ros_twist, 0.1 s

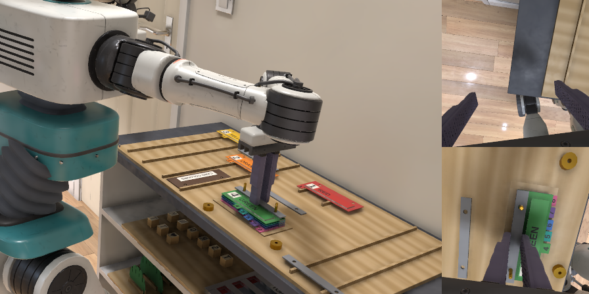R 314 -375 847, 0 0 -100, -96 28 0, 17. L 410 180 953, 0 0 -100, 0 -100 0, 128. Base. Camera -705 -971 1399, 76 54 -35, 61 -79 11

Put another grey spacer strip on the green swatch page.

right_twist: {linear: {x: 0.000, y: 0.000, z: 0.000}, angular: {x: 0.00, y: 0.00, z: 0.00}}
right_gripper: {position: 0.036}
left_twist: {linear: {x: 0.000, y: 0.000, z: 0.000}, angular: {x: 0.00, y: 0.00, z: 0.00}}
left_gripper: {position: 0.128}
cmd_vel: {linear: {x: 0.000, y: 0.000}, angular: {z: 0.00}}
